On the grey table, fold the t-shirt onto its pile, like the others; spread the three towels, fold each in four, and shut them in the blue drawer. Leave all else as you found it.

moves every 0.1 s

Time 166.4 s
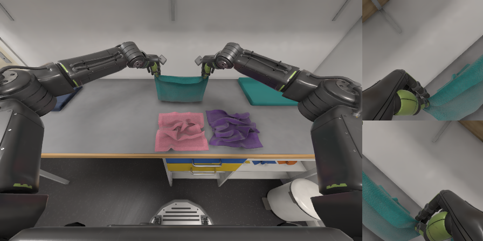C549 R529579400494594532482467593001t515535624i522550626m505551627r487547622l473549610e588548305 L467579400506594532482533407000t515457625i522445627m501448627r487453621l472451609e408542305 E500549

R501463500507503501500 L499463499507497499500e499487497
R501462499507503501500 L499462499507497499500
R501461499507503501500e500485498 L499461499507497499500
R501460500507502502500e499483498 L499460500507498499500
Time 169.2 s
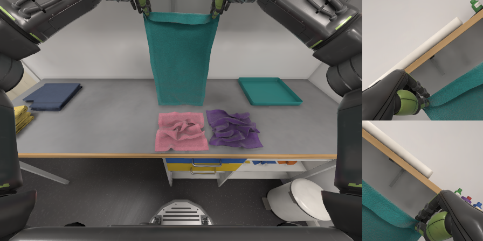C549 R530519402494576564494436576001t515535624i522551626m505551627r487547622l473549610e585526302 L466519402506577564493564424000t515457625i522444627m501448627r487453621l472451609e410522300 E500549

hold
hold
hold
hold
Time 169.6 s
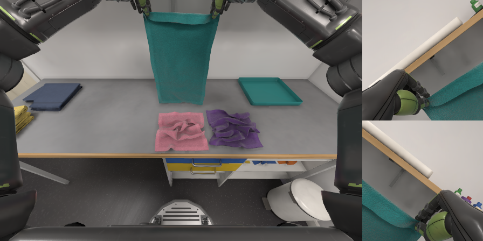C549 R530519402494576564494436576001t515535624i522551626m505551627r487547622l473549610e585526302 L466519402506577564493564424000t515457625i522444627m501448627r487453621l472451609e410522300 E500549

hold
hold
hold
hold
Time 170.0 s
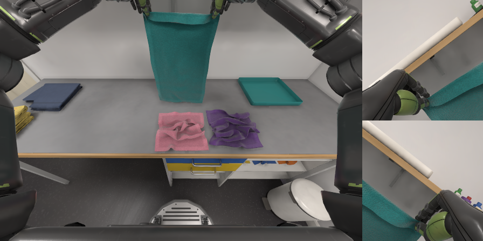C549 R530519402494576564494436576001t515535624i522551626m505551627r487547622l473549610e585526302 L466519402506577564493564424000t515457625i522444627m501448627r487453621l472451609e410522300 E500549

hold
hold
hold
hold
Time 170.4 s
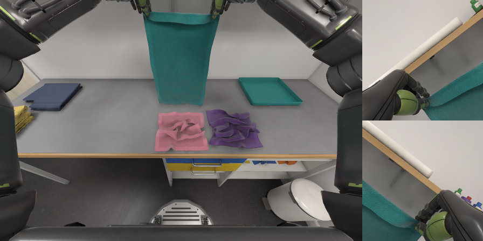C549 R530519402494576564494436576001t515535624i522551626m505551627r487547622l473549610e585526302 L466519402506577564493564424000t515457625i522444627m501448627r487453621l472451609e410522300 E500549

hold
hold
hold
hold
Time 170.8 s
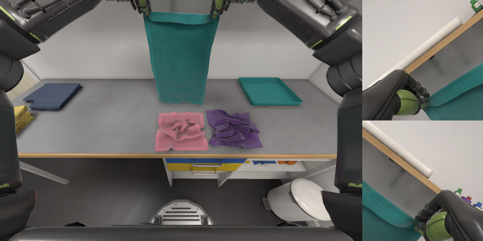C549 R530519402494576564494436576001t515535624i522551626m505551627r487547622l473549610e585526302 L466519402506577564493564424000t515457625i522444627m501448627r487453621l472451609e410522300 E500549

hold
hold
hold
hold
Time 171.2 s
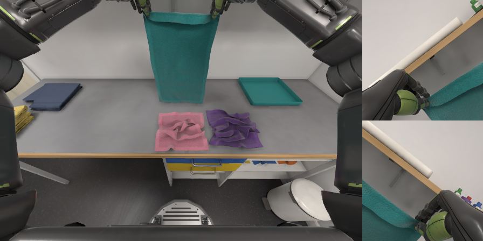C549 R530519402494576564494436576001t515535624i522551626m505551627r487547622l473549610e585526302 L466519402506577564493564424000t515457625i522444627m501448627r487453621l472451609e410522300 E500549

hold
hold
hold
hold
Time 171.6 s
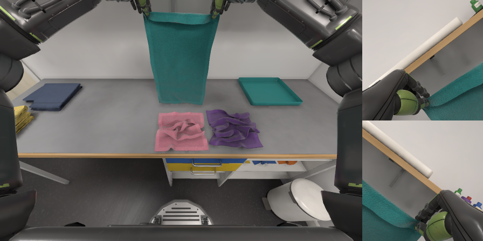C549 R530519402494576564494436576001t515535624i522551626m505551627r487547622l473549610e585526302 L466519402506577564493564424000t515457625i522444627m501448627r487453621l472451609e410522300 E500549

hold
hold
hold
hold
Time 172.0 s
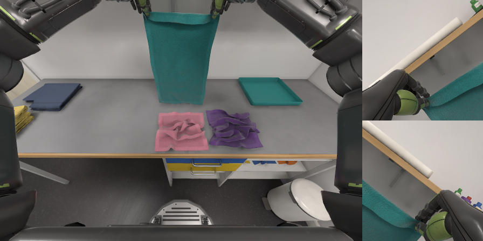C549 R530519402494576564494436576001t515535624i522551626m505551627r487547622l473549610e585526302 L466519402506577564493564424000t515457625i522444627m501448627r487453621l472451609e410522300 E500549

hold
hold
hold
hold
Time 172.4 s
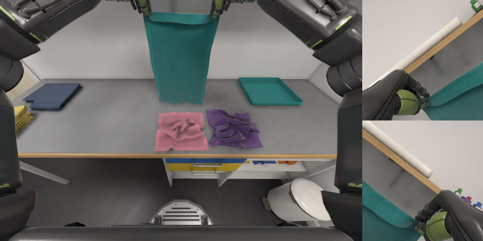C549 R530519402494576564494436576001t515535624i522551626m505551627r487547622l473549610e585526302 L466519402506577564493564424000t515457625i522444627m501448627r487453621l472451609e410522300 E500549

hold
hold
hold
hold
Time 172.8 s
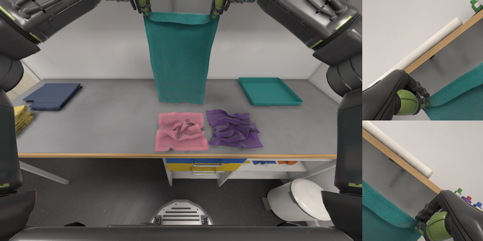C549 R530519402494576564494436576001t515535624i522551626m505551627r487547622l473549610e585526302 L466519402506577564493564424000t515457625i522444627m501448627r487453621l472451609e410522300 E500549

hold
hold
R501492497 L499492497
R501484495 L499483495e504491498
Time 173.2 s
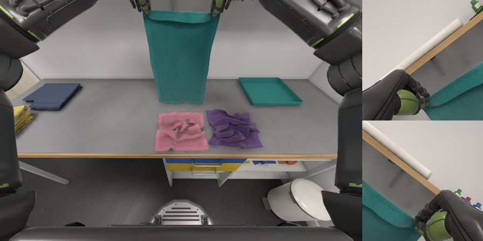C549 R530517402494576564494436576001t515535624i522551626m505551627r487547622l473549610e585525301 L466517402506577564493564424000t515457625i522444627m501448627r487453621l472451609e410521300 E500549

R501480494 L499479494e505489497
R501480494 L499480494e505491498
R501480495 L499481495e506493499
R501482496 L499482496e505494498
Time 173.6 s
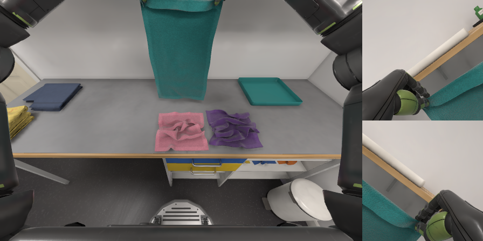C549 R530509400495576564494436576001t515535624i522551626m505551627r487547622l473549610e583521301 L466509400506577564493564424000t515457625i522444627m501448627r487453621l472451609e412517299 E500549

R501490497 L499489496
L499496498
R501499499
hold
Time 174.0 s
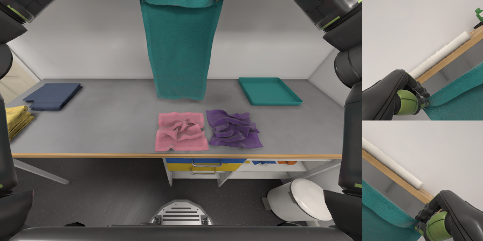C549 R530507400495576564494436576001t515535624i522551626m505551627r487547622l473549610e582520301 L466507400506577564493564424000t515457625i522444627m501448627r487453621l472451609e413515298 E500549

hold
hold
hold
hold
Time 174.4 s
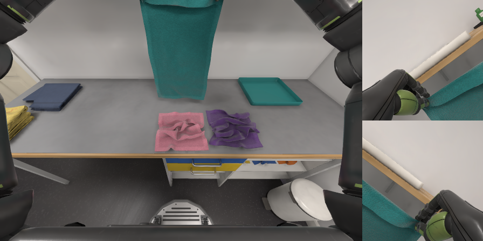C549 R530507400495576564494436576001t515535624i522551626m505551627r487547622l473549610e582520301 L466507400506577564493564424000t515457625i522444627m501448627r487453621l472451609e413515298 E500549

hold
hold
hold
hold
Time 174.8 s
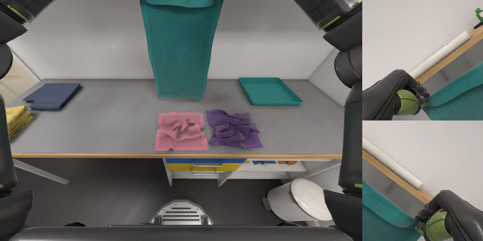C549 R530507400495576564494436576001t515535624i522551626m505551627r487547622l473549610e582520301 L466507400506577564493564424000t515457625i522444627m501448627r487453621l472451609e413515298 E500549

hold
hold
hold
hold
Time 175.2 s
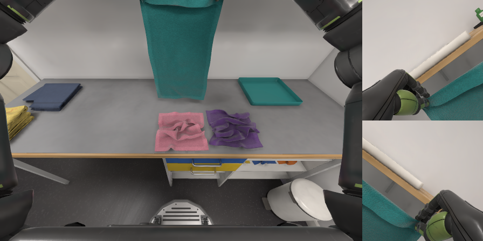C549 R530507400495576564494436576001t515535624i522551626m505551627r487547622l473549610e582520301 L466507400506577564493564424000t515457625i522444627m501448627r487453621l472451609e413515298 E500549

hold
B500504500
B500510500
B500518500
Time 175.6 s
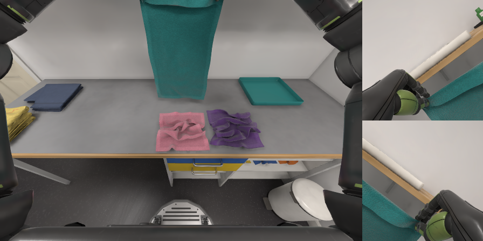C549 R530507400494576564494435576001t515535624i522551626m505551627r487547622l473549610e582520301 L466507400505577564493564424000t515457625i522444627m501448627r487453621l472451609e413515298 E500549

B500526500
R495500498500500499500 B500533500
B500540500
B500546500
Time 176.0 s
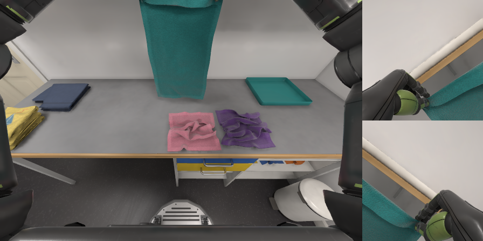C549 R529507400495576564494435576001t515535624i522551626m505551627r487547622l473549610e584520301 L466507400505577564493564424000t515457625i522444627m501448627r487453621l472451609e415515298 E500549

B500550500
B500555500
B500559500
B500561500
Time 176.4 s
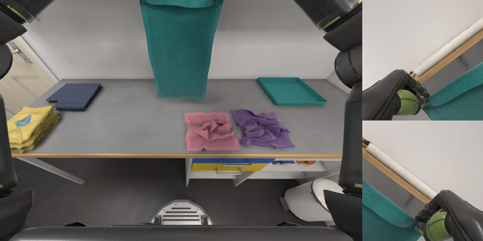C549 R530507400495576564494435576001t515535624i522551626m505551627r487547622l473549610e585520301 L466507400505577564493564424000t515457625i522444627m501448627r487453621l472451609e416515298 E500549

B500563500
B500564500
B500564500
B500563500
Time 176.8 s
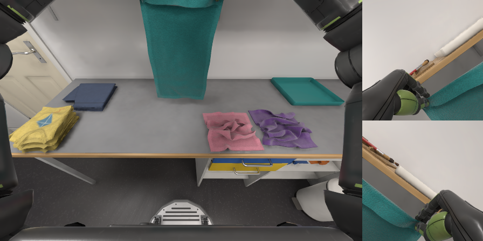C549 R530507400495576564494436576001t515535624i522551626m505551627r487547622l473549610e586520301 L466507400506577564493564424000t515457625i522444627m501448627r487453621l472451609e417515298 E500549

B500560500
B500557501
B500554501
R503500499 B500549500
